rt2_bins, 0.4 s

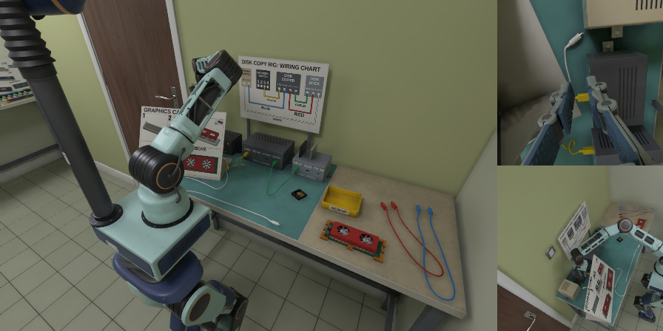R 561 277 1011, 4 3 -100, 98 19 4, 20. Base. Camera -301 -499 1527, 70 45 -56, 53 -85 -2

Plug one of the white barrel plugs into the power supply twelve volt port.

0 131 141 127 113 121 23 218 128 128 128
